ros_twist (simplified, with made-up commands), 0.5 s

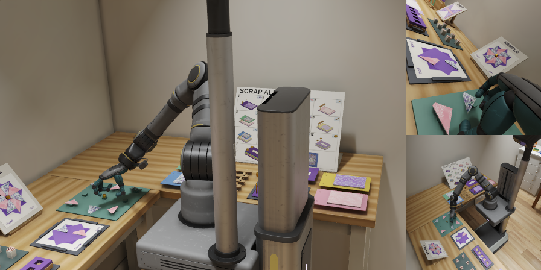R 436 -87 43, 4 25 -97, 81 56 18, 27, tips 13 12 91, 13 67 91, 5 36 62. Base. Camera -411 1059 734, 38 -86 -34, -92 -39 -5

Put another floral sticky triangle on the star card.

twist: {linear: {x: -0.023, y: -0.206, z: -0.017}, angular: {x: 0.21, y: 0.03, z: 0.01}}
gripper: {position: 0.027}
thumb: {thumb_x: 0.000, thumb_y: 0.000, thumb_z: 0.000}
index: {index_x: 0.000, index_y: 0.000, index_z: 0.000}
middle: {middle_x: 0.000, middle_y: 0.000, middle_z: 0.000}
cmd_vel: {linear: {x: 0.000, y: 0.000}, angular: {z: 0.000}}
